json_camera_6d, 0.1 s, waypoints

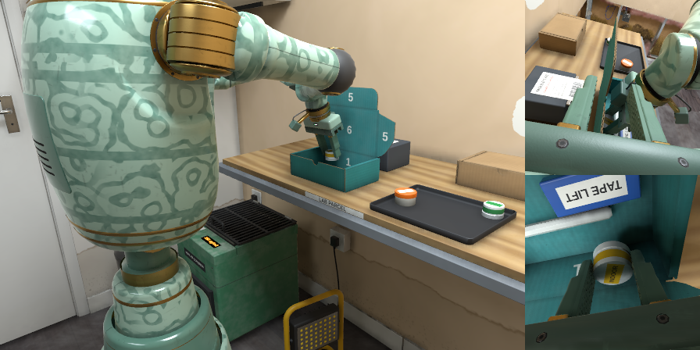R 206 -69 1187, 33 82 46, -59 -20 78, 39. L 169 -277 1216, 56 47 -68, -82 20 -54, 34. Base. Camera 396, -5 -95 -31
{"right": {"position": [0.206, -0.069, 1.187], "rotation": [-0.733, 0.534, -0.421, -0.592, -0.197, 0.782], "gripper": 0.039}, "left": {"position": [0.169, -0.277, 1.216], "rotation": [0.118, -0.858, -0.499, -0.817, 0.202, -0.541], "gripper": 0.034}, "base": [0.000, 0.000, 0.000]}

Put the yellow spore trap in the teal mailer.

{"right": {"position": [0.209, -0.038, 1.195], "rotation": [-0.737, 0.532, -0.417, -0.588, -0.202, 0.783], "gripper": 0.035}, "left": {"position": [0.169, -0.277, 1.216], "rotation": [0.122, -0.857, -0.500, -0.818, 0.199, -0.540], "gripper": 0.034}, "base": [0.000, -0.001, 0.000]}
